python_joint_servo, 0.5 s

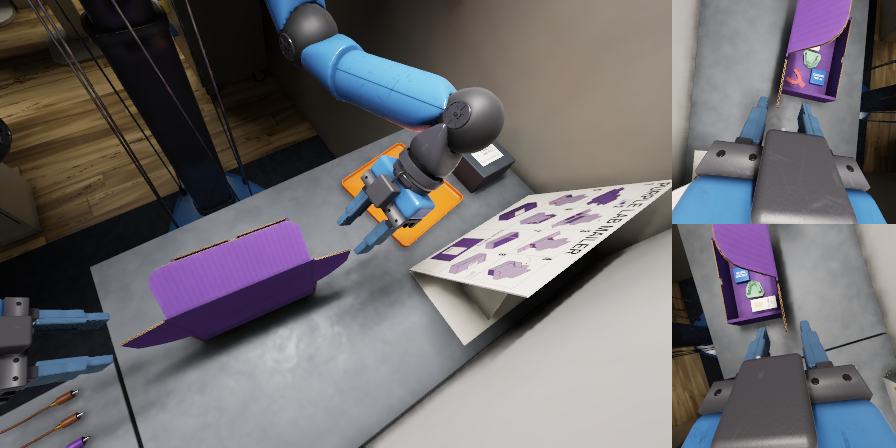R joints 14 25 90 38 -111 -82, 581 -210 236, 11 56 -82, 99 -13 5, 45. L joints 8 33 75 38 -111 -89, 613 164 236, -2 -58 -82, -100 6 -2, 45. Torso joints 829. Base. Camera 764 -6 678, -36 30 -88, 52 85 8
right.servo_j([0.248, 0.433, 1.563, 0.659, -1.941, -1.436])
right.gripper.move(0.045)
left.servo_j([0.142, 0.581, 1.310, 0.655, -1.932, -1.548])
left.gripper.move(0.045)
torso.move(0.829)
base.move(0.000, 0.000, 0.000)

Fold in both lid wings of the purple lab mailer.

right.servo_j([0.251, 0.427, 1.570, 0.657, -1.935, -1.424])
left.servo_j([0.135, 0.609, 1.262, 0.644, -1.921, -1.576])
